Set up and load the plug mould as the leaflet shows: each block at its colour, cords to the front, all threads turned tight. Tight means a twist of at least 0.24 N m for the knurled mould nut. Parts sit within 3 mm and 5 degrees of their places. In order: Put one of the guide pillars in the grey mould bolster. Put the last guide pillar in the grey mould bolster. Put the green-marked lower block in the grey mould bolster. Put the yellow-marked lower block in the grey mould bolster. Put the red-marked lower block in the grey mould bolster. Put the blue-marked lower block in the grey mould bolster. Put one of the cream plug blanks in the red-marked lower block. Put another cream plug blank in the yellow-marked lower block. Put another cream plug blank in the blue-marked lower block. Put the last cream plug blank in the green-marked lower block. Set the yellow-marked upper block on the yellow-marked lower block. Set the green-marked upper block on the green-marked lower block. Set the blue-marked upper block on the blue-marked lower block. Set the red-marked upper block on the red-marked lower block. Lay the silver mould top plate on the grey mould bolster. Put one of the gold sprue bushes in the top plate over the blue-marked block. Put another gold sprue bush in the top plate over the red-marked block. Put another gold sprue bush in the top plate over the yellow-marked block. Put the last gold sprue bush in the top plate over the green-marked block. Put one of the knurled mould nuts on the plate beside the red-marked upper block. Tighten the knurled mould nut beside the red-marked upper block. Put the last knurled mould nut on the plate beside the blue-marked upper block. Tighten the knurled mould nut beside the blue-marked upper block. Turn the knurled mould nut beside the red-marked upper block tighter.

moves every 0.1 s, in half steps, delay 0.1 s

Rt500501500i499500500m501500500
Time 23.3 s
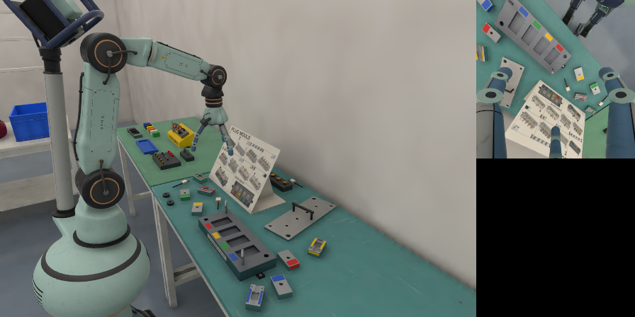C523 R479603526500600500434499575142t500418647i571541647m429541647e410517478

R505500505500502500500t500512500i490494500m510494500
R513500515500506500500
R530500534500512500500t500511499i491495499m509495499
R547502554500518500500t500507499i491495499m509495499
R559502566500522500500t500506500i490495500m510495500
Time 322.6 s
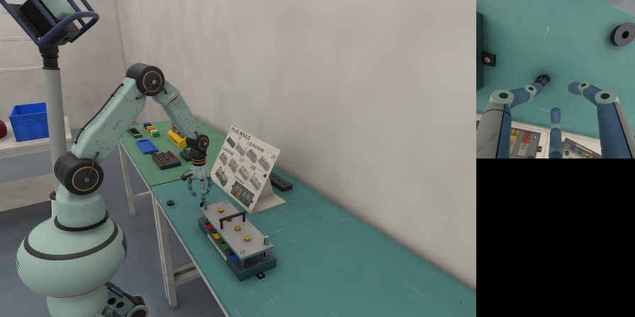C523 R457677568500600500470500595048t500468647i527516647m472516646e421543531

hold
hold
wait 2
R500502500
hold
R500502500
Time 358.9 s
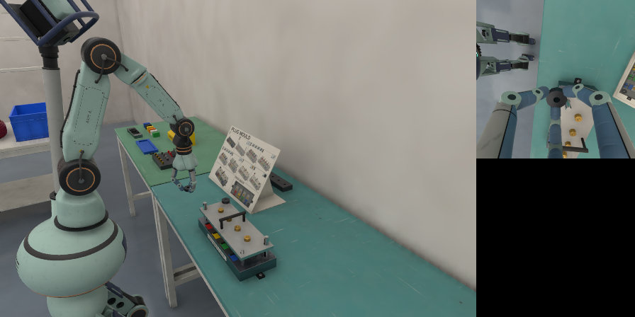C523 R452648527500600502596500529027t500480646i519510646m481511646e400521501

R569500404496412498500
R569502404498412498500
R569502404498414498500
R569502404496414498500
R569502406496414500500
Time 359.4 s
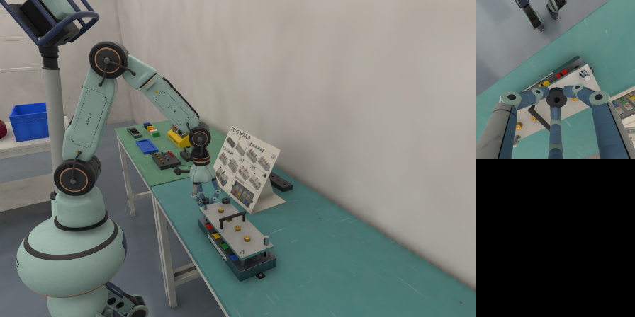C523 R469648504500600501551499586027t500480646i519510646m481511646e407523497

R569502406498412500500
R569500404498412498500
R571502402498412498500
R571504404498414498500
R569506406498416498500
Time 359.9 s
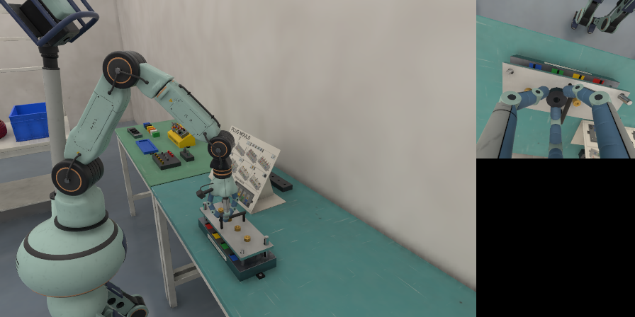C523 R490648476500600501463499593027t500480646i519510646m481511646e423531486

R560520416498424500500
R548536431498436500500
R531540459498462498500
R513536482498484498500
R504522494
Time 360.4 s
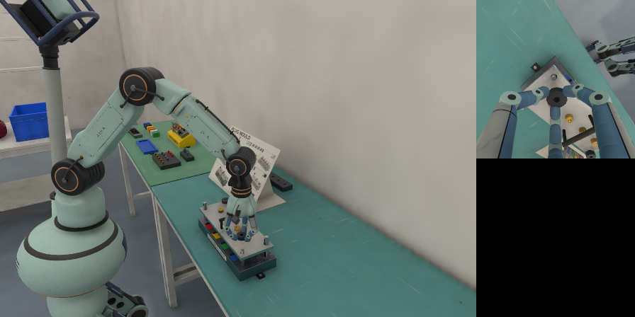C523 R501655461499600501425499566026t500480646i519510646m480510646e433539479

hold
hold
hold
hold
R500502488i484494493m517492492
R499506478
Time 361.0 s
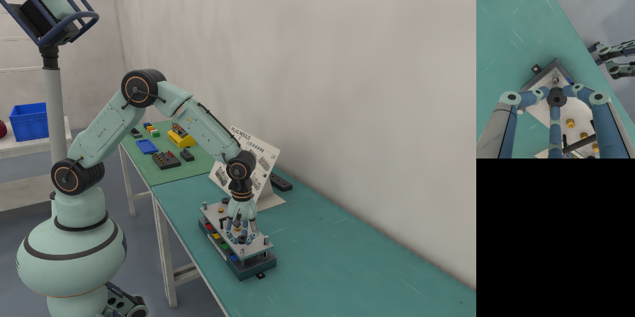C523 R501657460500600500425500566026t500480646i519510646m480510646e435541479

R499512480
R500514486
R500508492
hold
hold
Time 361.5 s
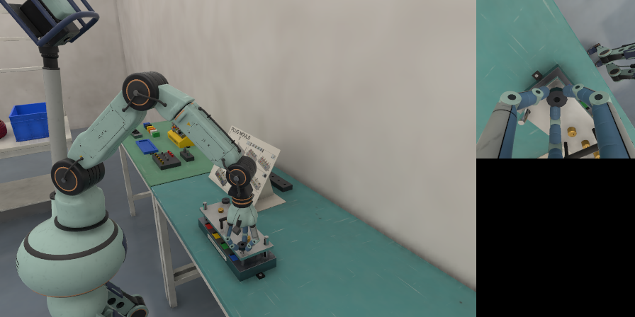C523 R501659456500600500425500566026t500480646i519510646m480510646e436542476

hold
R500502502
R498506502
R498508502
R500508500
R500508500
R500508500
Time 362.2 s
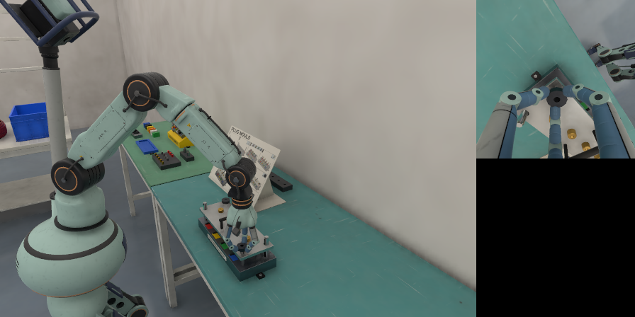C523 R501661456500600500425500566026t500480646i519510646m480510646e437543476

R500508500
R500500500t500509496i483494492m517493492
hold
hold
hold
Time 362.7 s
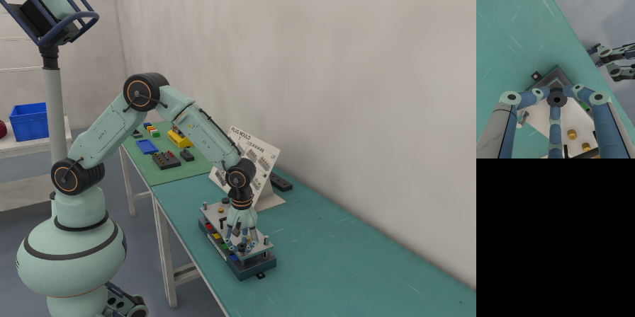C523 R501661456500600500425500566026t500480645i519511646m480511646e437543476

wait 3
R500502498
hold
R498504498
R498504500m518494492
hold
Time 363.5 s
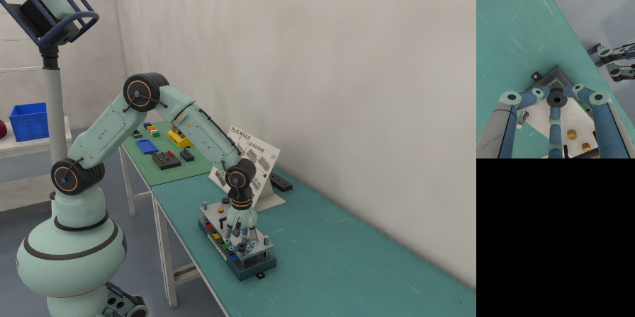C523 R501661456500600500425500566026t500481645i519511646m480511646e437543476

R500504502
R500504504
R502504504
R502504502
R504504500
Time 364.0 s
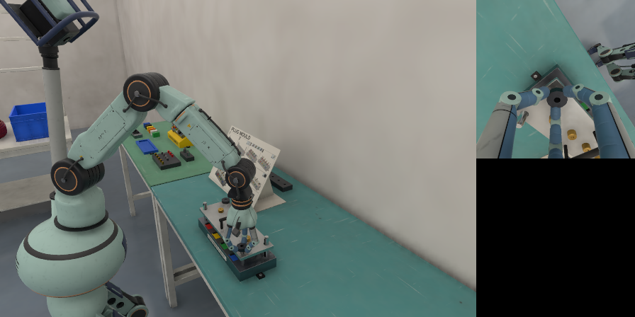C523 R501661457500600500425500566026t500481645i519511646m481511646e437543476

R502502498
R500500496
R498502496
R498504498
R498504498
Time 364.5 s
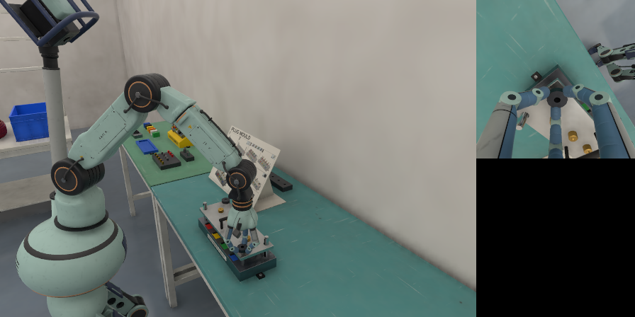C523 R501662456500600500425500566026t500481645i519511646m480512646e437543476

R498504500
hold
Rt500508497m519493491
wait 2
R498502500500526500500t500509497i482494492m521492490
R498502500500556500500t500510496i481494491m522491489
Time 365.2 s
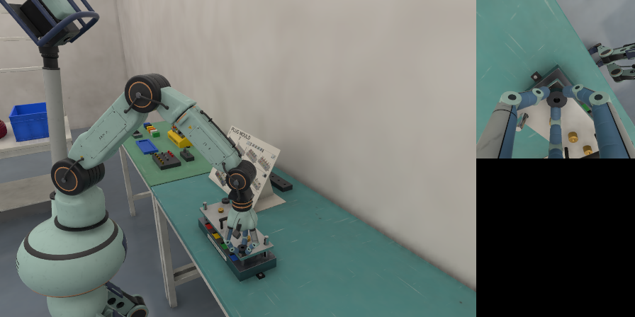C523 R501663456500600500426500568026t500481645i519510645m480512646e438544476

R498502500500582500500
R500502500500604500500
R500502500500612500500
R500502500500614500500
R502502500500614500500i479495490m520489489
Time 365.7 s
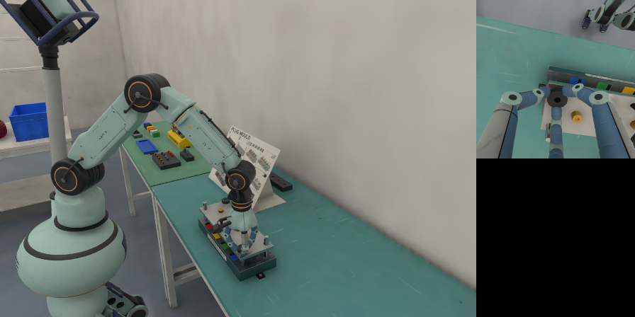C523 R501663456500600500495500600026t500481646i519510646m481513646e437543476

R502502500500614500500
R504502500500614498500
R504502500500614498500
R504502498500614498500i477497490m519488489
R506502498500614498500
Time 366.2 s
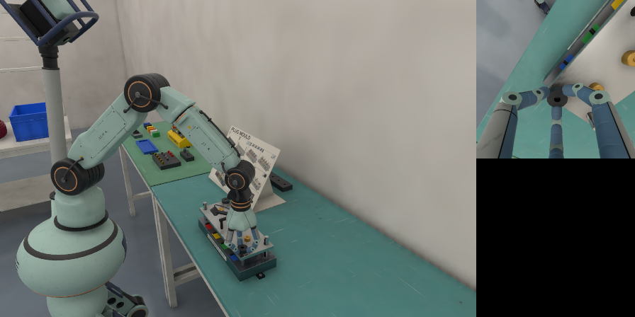C523 R500663457500600500586500551026t500481646i520509646m482513645e437543476

R506502498500614498500
R506502496500614498500
R506502494500612498500
R504502494500612498500
R504502494500614498500
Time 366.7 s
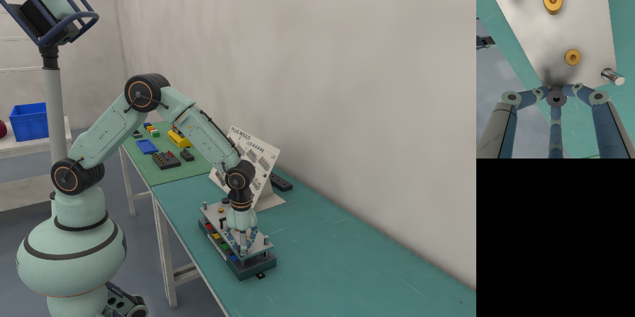C523 R501663457500600500586500449026t500480646i520509645m482511645e438544476

R504502494500614498500
R502502492500614498500
R502502492500616498500i478499490m519490489
R502502494500614500500
R500502494500612500500
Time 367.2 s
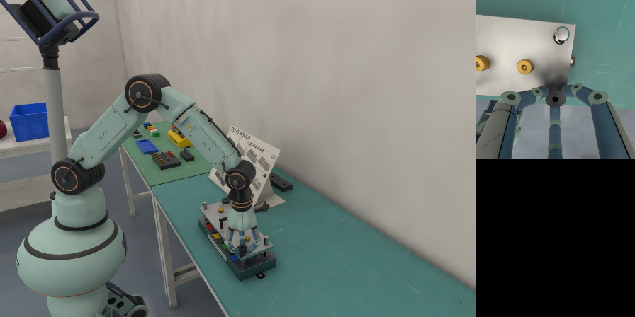C523 R501663457500600500494500400026t500479646i519508645m481509645e438544476

R500502494500614500500
R498502494498614500500
R498502496498614500500i481498491m521492490
R498502496500608500500t500509497i487496494m517494493
R498502496500592500500t500503499i495499498m506498498
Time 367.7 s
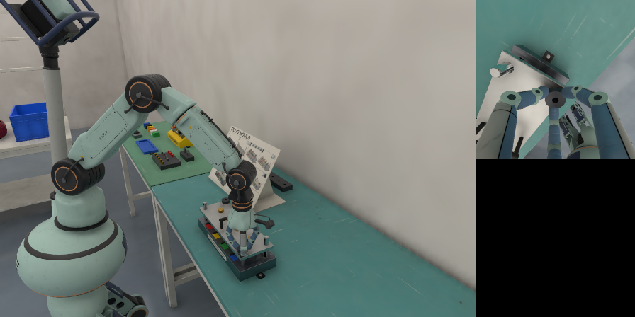C523 R501663457500600500406500466026t500479646i517510645m479509646e438544476

R498502498500566500500t500498500i501500500m499500500
R498498500498512500500t500496500i503502500m498501500
R496494502498458500500t500494500i504503500m497502500
R498496502500418500500t500493500i506504501m497504500
R500498500500394502500t500494500m498504500
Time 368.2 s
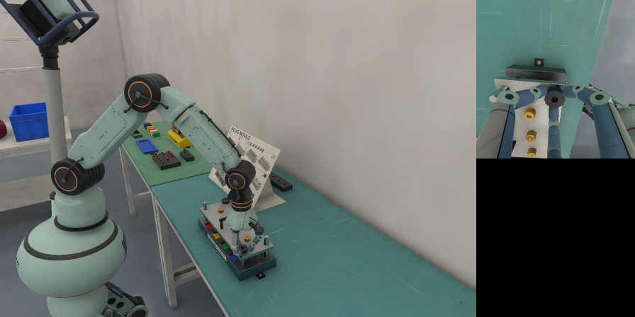C523 R501663457500600500401500488033t500475646i519511645m476510646e437543476

R500500500498384502500t500498500i504502501m500503500
R500500500500382500500
R500500500500384500500
R500500500500384500500
R500500500500384502500
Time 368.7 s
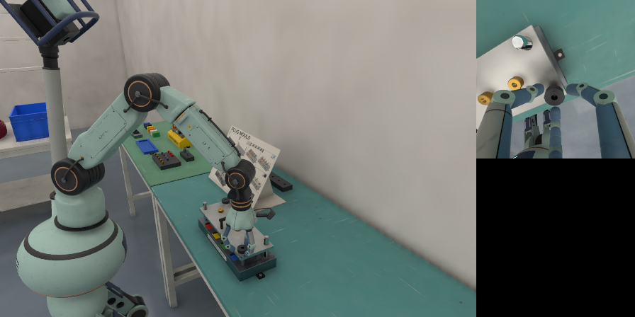C523 R501662457500600500463500407042t500471646i524514646m475514646e437543476

R500500500500386502500
R500500500500384500500
R500500500500384500500
R500500500500382500500
R500500500500384502500
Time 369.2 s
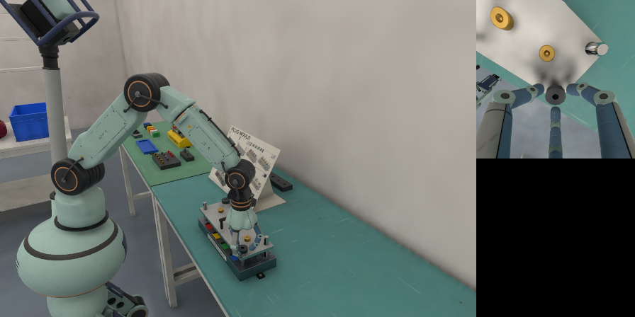C523 R501662457500600500567500425042t500471646i525514646m475514646e437543476

R500500500500384502500
R500500500500382500500
R500500500500384500500
R500500500498384500500
R500500500498384500500
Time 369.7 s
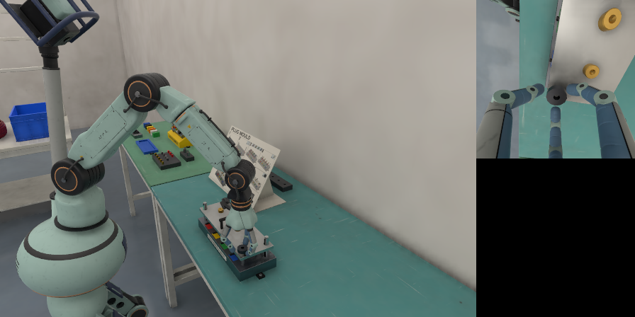C523 R501662457500600500593500537042t500471646i525514646m475514646e437543476

R500500500500384502500
R500500500500382502500
R500500500500382500500
R500500500500384500500
R500500500498384500500
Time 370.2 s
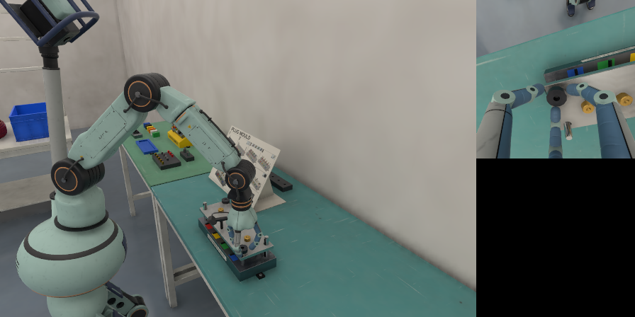C523 R501662457500600500519500598042t500471646i525514646m475514646e437543476

R500502500498384500500
R500504500500386502500t500505500i496498500m504498500
R500504500500404502500t500501500i499499500m501500500
R500502500500430500500t500506498i493496498m507496498
R500500500500462500500t500505500i497498500m503498500
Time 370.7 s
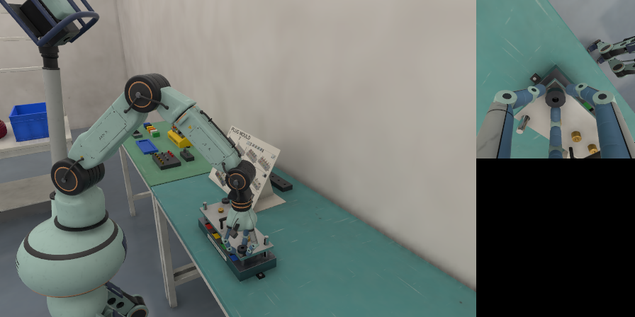C523 R501663457500600500425500566037t500474646i523513646m477513646e438544476

Rt500504501m503498501
R500500500t500502501i498499501m498502501
Rt500497500i497498501
Rt500502499i499500500m502499499
Rt500507498i495497497m509495497
Rt500509497i493496496m511493496
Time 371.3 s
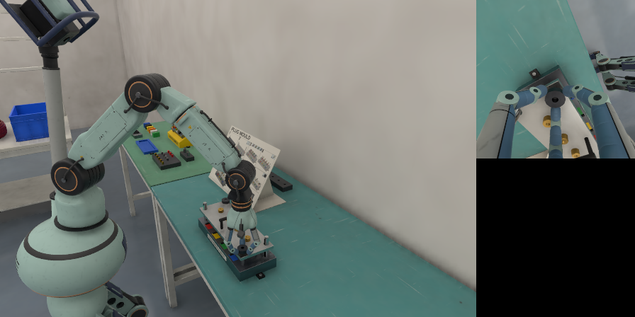C523 R501663457500600500415500553031t500477646i519511647m477513647e438544476

Rt500508497i492495496m511494496
Rt500509496i490494495m512493495
Rt500510496i488493494m513492494
Rt500511496m514492494
R500500500500504500500
R500500500500526500500
R500500500500554500500
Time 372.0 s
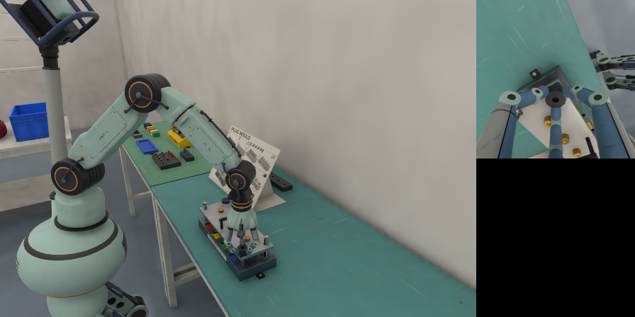C523 R501663457500600500417500556027t500479646i518510646m480513646e438544476

R498500500500584498500
R500500500500606498500
R500500500500616500500t500511495i487494494m513491493
R500500500500614500500t500512495i485493493m515489493
R500500500500616500500t500514493i483491491m517488491
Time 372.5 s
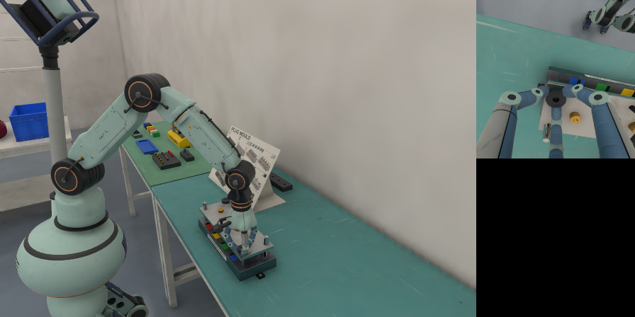C523 R501663457500600500493500600027t500479646i518510646m480513646e437543476

R500500498502616500500i482491491
R500500498502616498500
R502500498500616498500
R502500498500616500500
R502500498500618500500
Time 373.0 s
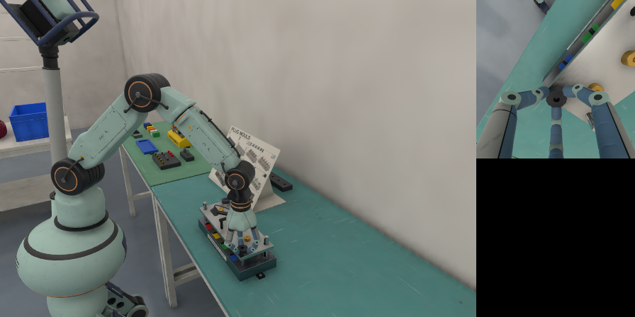C523 R501663457500600500586500551027t500480646i519510646m481513646e437543476

R502500498500618500500i482492491
R502500498500614498500
R500500496500614498500
R500500496500618498500i480493490
R500500496500618500500
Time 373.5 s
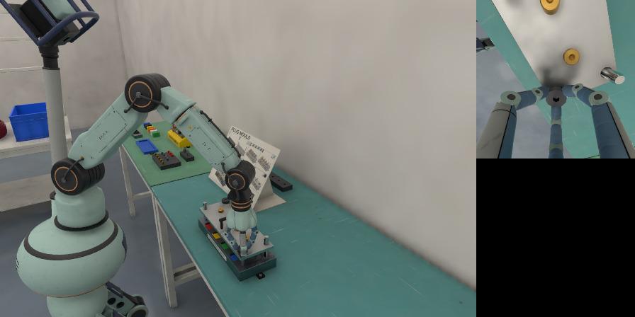C523 R501663457500600500584500446027t500479646i519509646m482512646e438543476

R500500496500616500500
R500500496500616500500
R500500496500618498500
R500500496500616498500
R498498496500616500500
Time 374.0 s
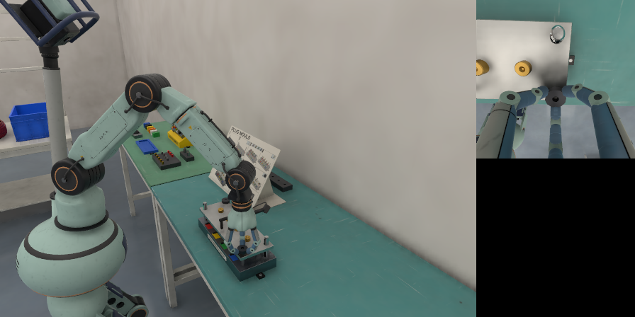C523 R501663457500600500488500401027t500479646i519509646m481511646e438544476

R498500496500616500500t501515493i481494491
R498500496500616500500
R498498498500618500500
R498500498500612500500t501512495i486495494m513493494
R498500498500594500500t500504498i495498498m505498498
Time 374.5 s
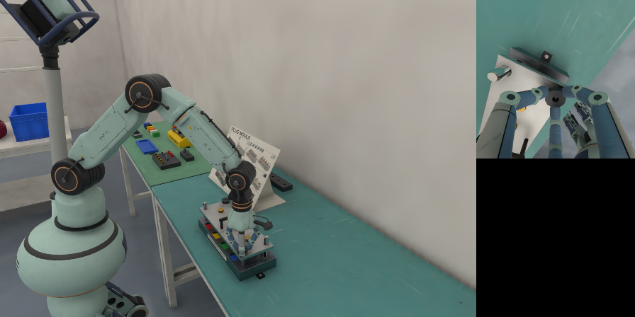C523 R501663457500600500406500465027t500479646i518510645m480511646e438544476

R498498498500566500500t500499500i501500500m499500500
R498496498500512500500t500497500i503501500m498501500
R500492500498458500500t500495500i504503500m497502500
R500494500498418500500
R500498500500392500500m498501500
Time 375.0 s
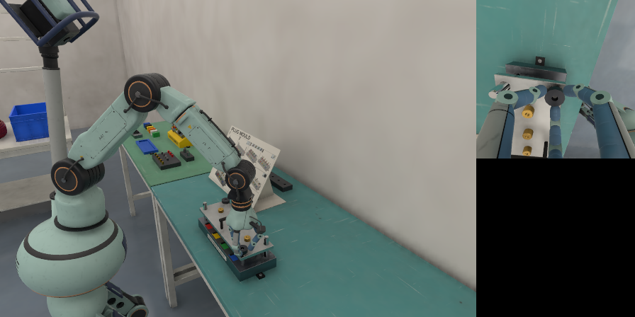C523 R501662457500600500402500479035t500474646i521511646m477513646e437543476

R500500500500386502500i503502500m499501500
R500500500500382502500t500499500m499501500
R500500500500382500500
R500500500500382500500i501501500
R500500500500384500500t500499500i501501501
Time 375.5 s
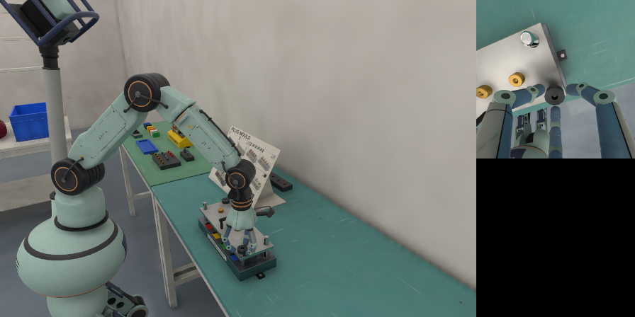C523 R501662457500600500474500403040t500472646i524514646m475514646e437543476

R500500500500384500500
R500500500500384502500
R500500500500384502500
R500500500500382500500
R500500500500384500500
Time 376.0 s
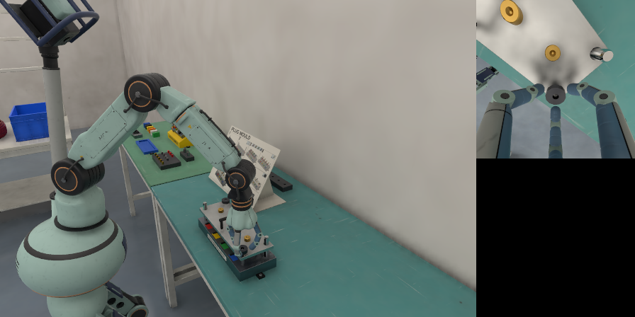C523 R501662457500600500574500433042t500471646i525515647m475514646e437543476

R500500500500382500500
R500500500500384500500
R500500500498382502500
R500500500498382502500
R500500500500384500500
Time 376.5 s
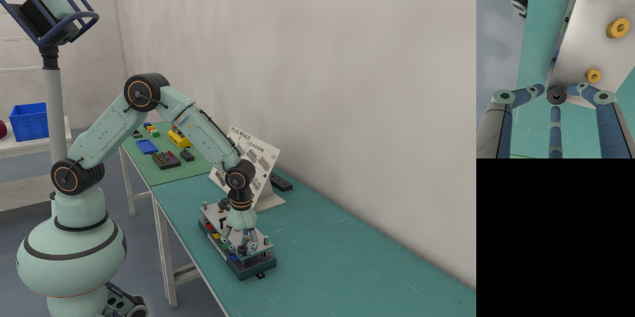C523 R501662457500600500593500538042t500471646i525515647m475514646e437543476

R500500500500386500500
R500500500500384500500
R500500500500384502500
R500500500498382502500
R500500500498382500500
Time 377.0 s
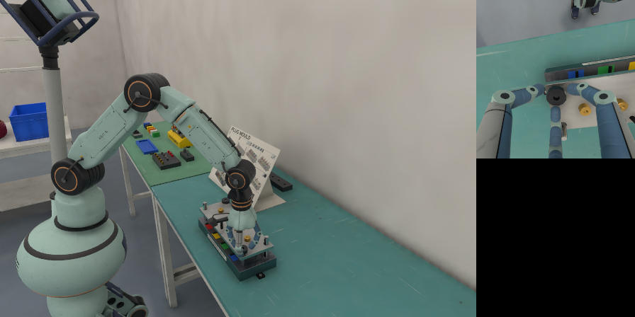C523 R501662457500600500507500600042t500471646i525515647m475514646e437543476

R500502500500386500500
R500504500500386500500t500505500i495497500m505497500
R500504500500406500500t500510500m508495500
R500502500500430500500m504498500
R500500500500462500500t500504501i495497500m500501500
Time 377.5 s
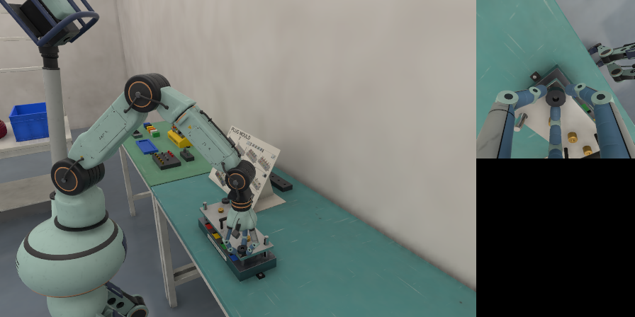C523 R501663457500600500421500561032t500477646i522513647m478512647e437543476

Rt500499500i498499500m502500499
R498500500500498500500t500505497i493496496m510495496
Rt500511495i488493494m516490493
Rt500512495i488493494
R500498500500506500500
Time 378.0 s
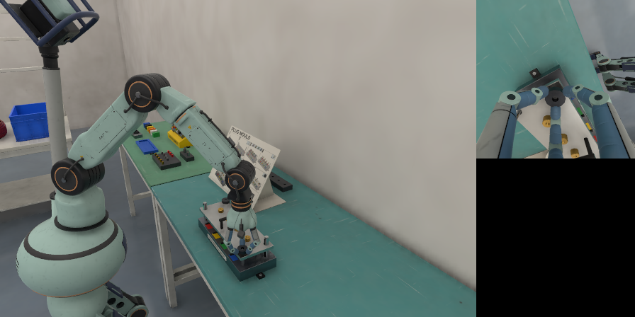C523 R501663457500600500415500552027t500479646i519511646m480511646e437543476

R500498500500528500500m513491494
R500500500500556500500
R500500500500584500500m512490494
R500498500500606500500
R500498500500614500500t500512495i487493494m514488493
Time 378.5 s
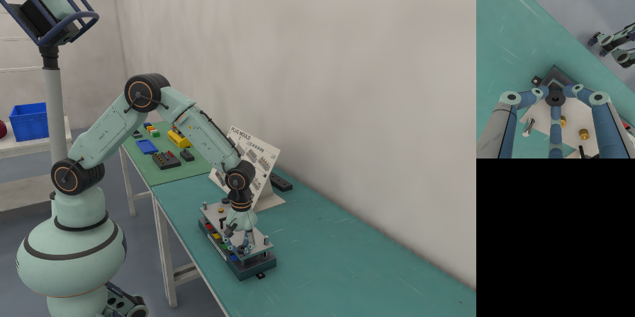C523 R501663457500600500450500587027t500479646i519511646m481512646e437543476

R502500498500616500500t500514494i485491492m516487491
R502500498500618498500t500515493i483490491m517486490
R500498498500616498500
R502498498500618500500m516485490
R502500498500618500500
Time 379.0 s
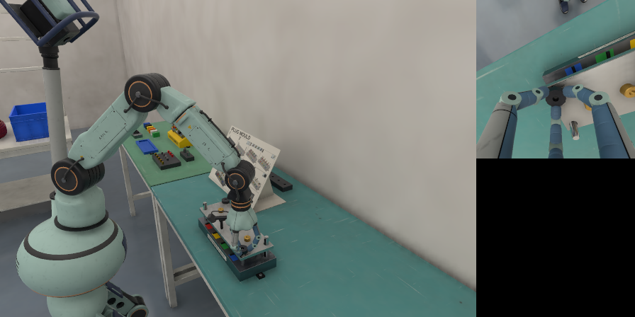C523 R501663457500600500555500583027t500480646i519511646m481512646e437543476

R500500498500616498500
R500498498500618498500
R500498496502616500500
R500500496502618500500
R500500496500616498500m515484490
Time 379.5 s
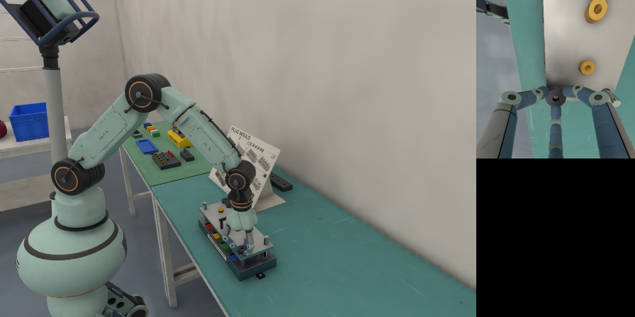C523 R501663457500600500599500487027t500480646i519511646m481511646e438544476

R500498496500616498500
R500498498500616500500
R498500498500618500500
R498500498500618500500
R498498498500616500500m514485491
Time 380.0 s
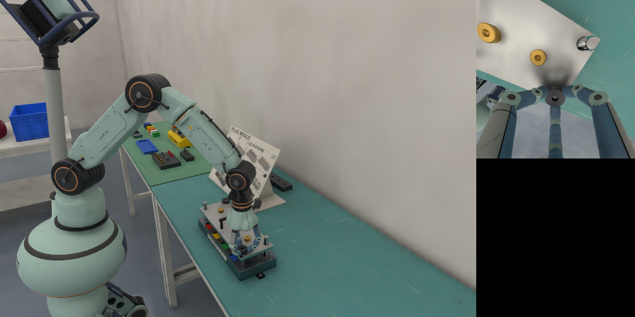C523 R501663457500600500532500405027t500479646i519510646m481510646e438544476

R498498498500618500500
R498500498500618498500
R498500498500618498500
R498498500500618500500i485491492
R498498500500616500500
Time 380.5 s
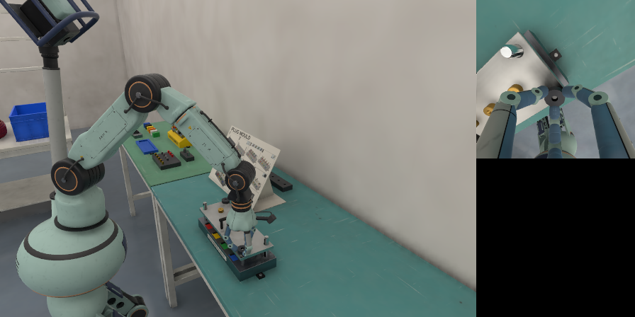C523 R501663457501600500430501429027t500478646i518510646m480509646e438544476

R500500500500614500500t500512494i489493494m512490493
R500500500500596500500t500504498i496498498m504496498
R500498500500566500500t500499500i501500500m499500500
R500496502500512500500t500497500i503501500m498501500
R500496502498458500500t500495500i504502500m496502500
